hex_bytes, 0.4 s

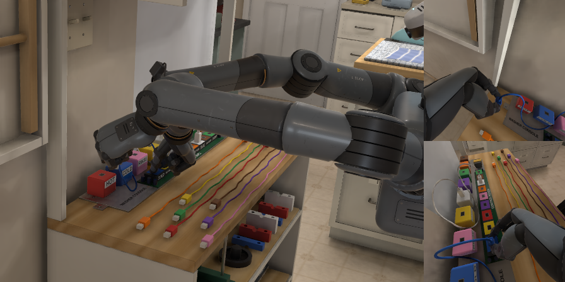R -77 570 1358, -59 77 24, 73 38 57, 0, tips 8 33 122, 24 54 123, 6 45 63, -14 43 56. L -149 461 1137, -8 76 64, 91 -21 37, 2, tips 12 -32 123, 24 -55 125, 6 -45 63, -14 -43 56. Base. Camera 607, 3 34 94, 100 -8 0

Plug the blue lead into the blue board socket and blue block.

8077DD7778028097EDFFF80E7FC804800800800800800800800800800800800800800800800FFF8008008008008008008008008008008008007FE800803
